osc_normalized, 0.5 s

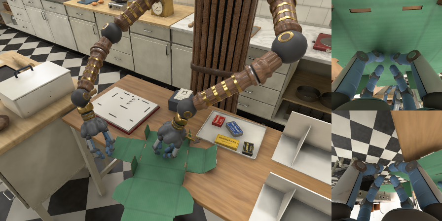R 836 -296 26, 25 44 -86, -26 89 37, 31, tips 0 -25 179, 23 -3 178, 0 26 179, -25 0 179. L 716 -47 26, 14 -35 -93, 58 78 -21, 29, tips 0 24 179, 22 1 178, 0 -25 179, -25 0 179. Base. Camera 1333 276 863, -69 -33 -65, -41 91 -3

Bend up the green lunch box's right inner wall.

[-0.002, 0.021, 0.098, 0.112, 0.035, -0.011, 0.69, 0.000, 0.000, 0.000, 0.009, 0.015, 0.010, 0.000, 0.000, 0.000, 0.000, 0.000, 0.000, 0.000, 0.000, 0.000, 0.000, 0.000, 0.000, 0.56, 0.000, 0.000, 0.000, 0.008, -0.005, 0.000, 0.000, 0.000, 0.000, 0.000, 0.000, 0.000, 0.000, 0.000, 0.000]
